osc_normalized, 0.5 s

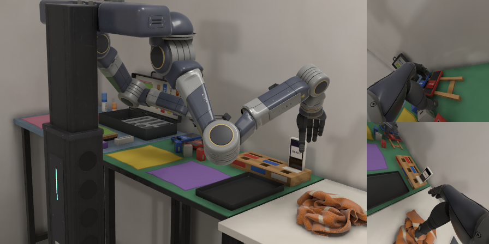R 388 -456 204, 0 0 -100, 86 50 0, 96, tips 15 -12 123, 21 106 124, 4 106 125, -13 107 122, -28 104 102. L 518 84 87, 34 30 -89, -69 -56 -45, 71, tips 15 -4 124, 24 -90 125, 6 -90 125, -10 -40 66, -22 -39 59. Base. Camera -834 -1268 628, 65 72 -25, 74 -67 2

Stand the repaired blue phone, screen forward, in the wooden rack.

[0.000, 0.000, 0.000, 0.000, 0.000, 0.000, -1.00, 0.000, 0.000, 0.000, 0.000, 0.000, 0.000, 0.000, 0.000, 0.000, 0.000, 0.000, 0.000, 0.000, 0.000, 0.000, 0.086, 0.398, -0.036, -0.315, -0.017, 0.465, -0.49, 0.000, 0.000, 0.000, 0.000, 0.000, 0.000, 0.000, 0.000, 0.000, 0.000, 0.000, 0.000, 0.000, 0.000, 0.000, 0.000, 0.000, 0.000]
